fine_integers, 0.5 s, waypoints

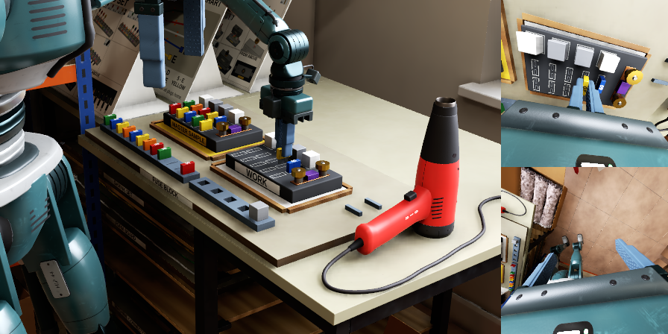R 405 -299 1249, 0 0 -100, 0 -100 0, 110. L 365 411 866, -1 0 -100, 78 -63 -1, 8. Base. Camera 701 -1093 1491, -24 89 -40, 96 26 1
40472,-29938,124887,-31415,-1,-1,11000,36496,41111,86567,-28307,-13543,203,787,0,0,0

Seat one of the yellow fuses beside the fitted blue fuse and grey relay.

40441,-29927,124884,-31415,-1,-2,11000,36489,41206,85392,-28307,-13544,202,0,-21,-6,3
